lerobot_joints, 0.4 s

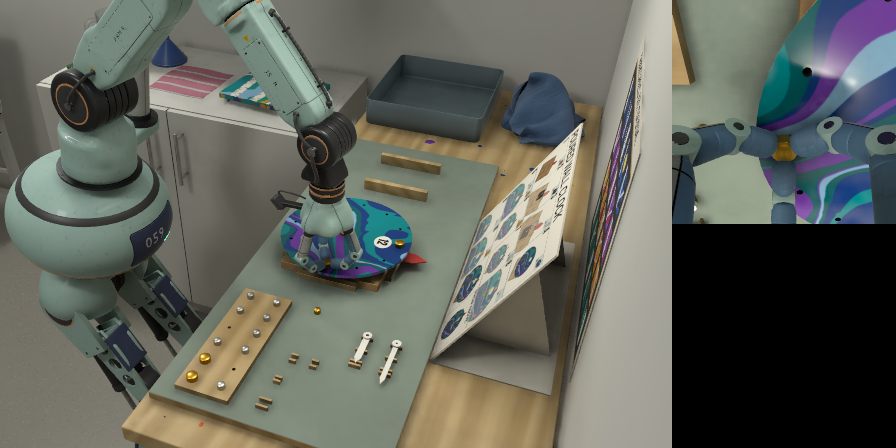R joints 8 28 104 2 40 -70, 471 -72 57, 1 0 -100, 50 87 0, 12, tips 0 -14 132, 13 7 132, -12 7 132. Torso joints 265. Base. Camera 820 -978 836, -28 77 -58, 93 36 2
{"j1.pos": 8.4, "j2.pos": 27.8, "j3.pos": 103.8, "j4.pos": 1.9, "j5.pos": 39.6, "j6.pos": -70.0, "grip.pos": 9, "thumb_x.pos": 0.0, "thumb_y.pos": -14.1, "thumb_z.pos": 131.7, "index_x.pos": 12.7, "index_y.pos": 6.6, "index_z.pos": 132.0, "middle_x.pos": -12.3, "middle_y.pos": 6.9, "middle_z.pos": 131.6, "t1.pos": 264.9, "forward.pos": 0.0, "left.pos": 0.0, "turn_left.pos": 0.0}

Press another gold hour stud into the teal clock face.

{"j1.pos": 7.9, "j2.pos": 28.1, "j3.pos": 103.8, "j4.pos": 1.8, "j5.pos": 39.3, "j6.pos": -69.5, "grip.pos": 0, "thumb_x.pos": 0.0, "thumb_y.pos": 4.0, "thumb_z.pos": 118.8, "index_x.pos": -10.3, "index_y.pos": -7.4, "index_z.pos": 110.0, "middle_x.pos": 9.7, "middle_y.pos": -6.0, "middle_z.pos": 111.5, "t1.pos": 264.8, "forward.pos": 0.0, "left.pos": 0.0, "turn_left.pos": 0.0}
